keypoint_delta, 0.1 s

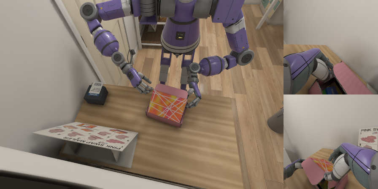R -18 629 449, 73 68 -7, 8 -20 -98, 41, tips 15 18 125, 21 74 126, 4 74 126, -13 75 122. L 181 729 372, -67 40 -62, -68 0 73, 1, tips 17 -40 123, 22 -56 127, 4 -55 126, -12 -48 121. Base. Camera 828, -8 84 53, 100 10 0

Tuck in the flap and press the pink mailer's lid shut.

R524479491473522513487519507t500499500i500500500r500500500 L500501500503500497496500503t499489496i499509497m500502499r500500500 B500500500
